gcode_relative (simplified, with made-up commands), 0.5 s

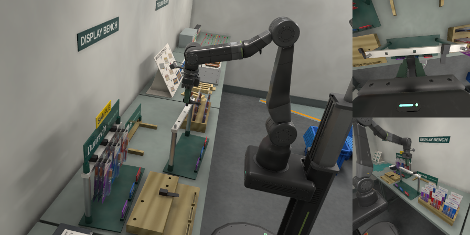R 500 -14 306, 0 0 -100, -5 -100 0, 20. Base. Camera 334 1250 880, 14 -87 -47, -97 -21 10

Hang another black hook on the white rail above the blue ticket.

G91 G1 X8.5 Y-11.6 Z-24.2 A0.0 B0.0 C0.0 S0.0
